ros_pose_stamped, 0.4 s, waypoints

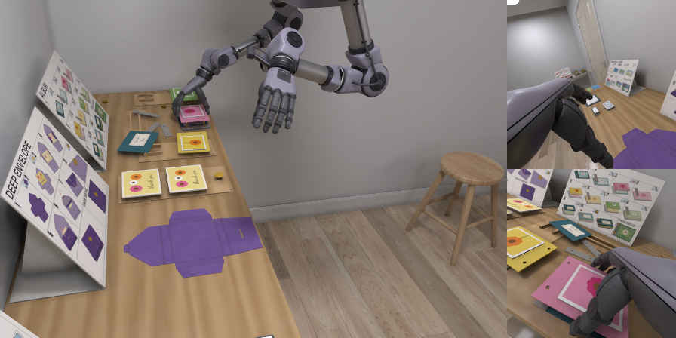R 261 -288 33, 5 31 -95, 99 -12 1, 96, tips 17 -11 122, 26 107 123, 5 103 124, -16 102 122, -41 108 99. L 329 401 300, 45 18 -87, -30 -89 -34, 96, tips 15 12 123, 26 -105 124, 5 -106 125, -16 -106 122, -40 -102 103. Base. Camera 777 1281 752, -38 -77 -50, -90 43 3
right_pose: {position: {x: 0.2609, y: -0.2882, z: 0.0329}, orientation: {x: -0.738, y: -0.656, z: -0.124, w: 0.103}}
right_gripper: {position: 0.0960}
right_thumb: {thumb_x: 0.0166, thumb_y: -0.0107, thumb_z: 0.1224}
right_index: {index_x: 0.0261, index_y: 0.1065, index_z: 0.1230}
right_middle: {middle_x: 0.0050, middle_y: 0.1030, middle_z: 0.1239}
right_ring: {ring_x: -0.0157, ring_y: 0.1019, ring_z: 0.1223}
right_little: {little_x: -0.0411, little_y: 0.1080, little_z: 0.0992}
left_pose: {position: {x: 0.3294, y: 0.4009, z: 0.2999}, orientation: {x: -0.950, y: 0.188, z: -0.211, w: 0.136}}
left_gripper: {position: 0.0960}
left_thumb: {thumb_x: 0.0150, thumb_y: 0.0120, thumb_z: 0.1231}
left_index: {index_x: 0.0259, index_y: -0.1054, index_z: 0.1244}
left_middle: {middle_x: 0.0050, middle_y: -0.1062, middle_z: 0.1253}
left_ring: {ring_x: -0.0161, ring_y: -0.1064, ring_z: 0.1217}
left_little: {little_x: -0.0397, little_y: -0.1020, little_z: 0.1032}
base: {forward: 0.0000, left: 0.0000, turn_left: 0.000}

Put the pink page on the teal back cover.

right_pose: {position: {x: 0.2601, y: -0.2881, z: 0.0311}, orientation: {x: -0.738, y: -0.656, z: -0.124, w: 0.103}}
right_gripper: {position: 0.0854}
right_thumb: {thumb_x: 0.0163, thumb_y: -0.0055, thumb_z: 0.1235}
right_index: {index_x: 0.0260, index_y: 0.1033, index_z: 0.1241}
right_middle: {middle_x: 0.0050, middle_y: 0.1014, middle_z: 0.1240}
right_ring: {ring_x: -0.0158, ring_y: 0.0988, ring_z: 0.1228}
right_little: {little_x: -0.0409, little_y: 0.1084, little_z: 0.0996}
left_pose: {position: {x: 0.3294, y: 0.4009, z: 0.3000}, orientation: {x: -0.950, y: 0.188, z: -0.211, w: 0.136}}
base: {forward: 0.0000, left: 0.0002, turn_left: 0.000}
